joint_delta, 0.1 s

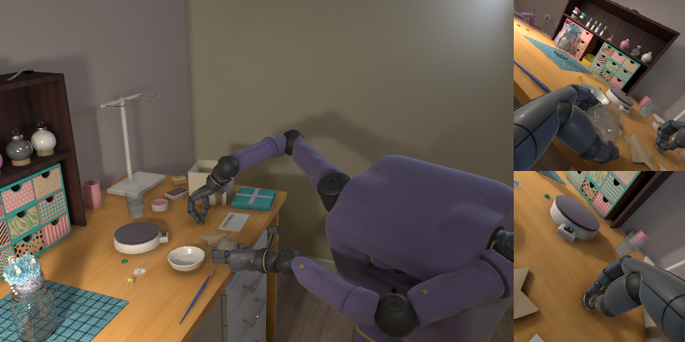R joints 84 119 -63 119 71 -62 61, 442 -617 24, 0 0 -100, 67 -74 0, 0, tips 17 31 106, 26 45 107, 7 45 107. L joints 95 -21 -86 70 15 -28 137, 524 -367 41, -24 -93 -26, -97 25 0, 59, tips 17 -3 106, 26 -77 107, 7 -77 107. Torso joints 57. Camera 1178 470 682, -63 -69 -36, -74 67 0

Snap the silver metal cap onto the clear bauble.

R500500510497510492492501t500504499i500497499m500498500 L501500500501500499500485t500492501i500506500m500504500
